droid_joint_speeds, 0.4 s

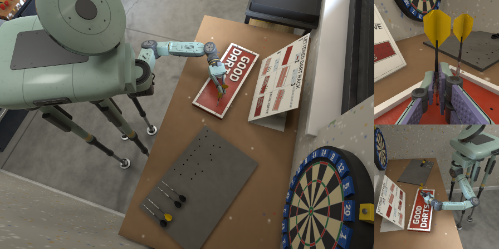R joints -90 66 87 115 40 65 70, 633 -12 78, 12 -97 -19, -99 -13 0, 5. Torso joints 607. Base. Camera 406 -584 1096, 2 37 -93, 99 -11 -3

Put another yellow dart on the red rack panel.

[-0.01, -0.01, 0.02, 0.00, 0.01, 0.01, 0.02, 1.00, 0.000, 0.000, 0.000, 0.000]
